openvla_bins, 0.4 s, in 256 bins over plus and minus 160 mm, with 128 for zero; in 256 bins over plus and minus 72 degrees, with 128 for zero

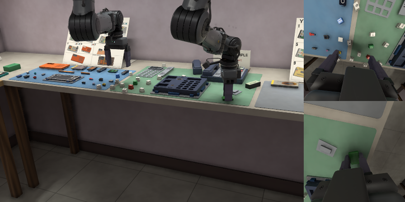R 307 -19 1290, 6 92 38, -7 38 -92, 29. L -158 -179 1512, 6 93 38, 91 11 -41, 94. Base. Camera 494, -6 -93 -38

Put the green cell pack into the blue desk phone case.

123 111 126 127 125 126 67 128 128 128 128 128 128 255 128 128 128
